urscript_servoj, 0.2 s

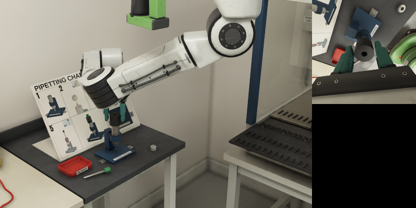R joints -46 62 86 81 -61 -89 -169, 841 4 160, 0 0 -100, -70 -72 0, 49. Torso joints 579. Base. Camera -357 832 840, 70 -60 -40, -65 -76 0
servoj([-0.8080, 1.0753, 1.4938, 1.4058, -1.0710, -1.5580, -2.9520])
rq_move(123)
set_torso([0.579])
set_base([0.000, 0.000, 0.0000])

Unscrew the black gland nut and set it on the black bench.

servoj([-0.8053, 1.1238, 1.5522, 1.4039, -1.1282, -1.5147, -2.5502])
set_torso([0.578])
